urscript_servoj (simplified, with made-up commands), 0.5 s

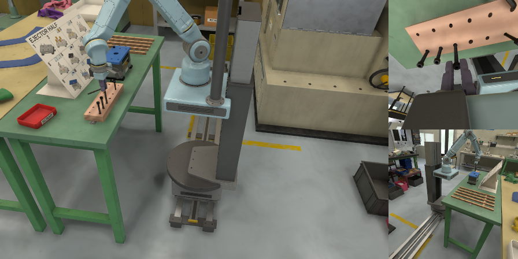R joints -28 32 16 110 -26 46 41, 422 306 933, 0 -1 -100, 1 -100 1, 12. Torso joints 515. Base. Camera -92 1323 1597, 8 -77 -63, -99 -14 4
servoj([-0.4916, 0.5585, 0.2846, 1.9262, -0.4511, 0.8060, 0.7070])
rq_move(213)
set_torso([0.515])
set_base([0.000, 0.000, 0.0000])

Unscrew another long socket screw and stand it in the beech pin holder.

servoj([-0.4994, 0.5811, 0.2748, 1.9356, -0.4513, 0.7685, 0.7276])
rq_move(230)
set_base([0.000, 0.000, -0.0002])
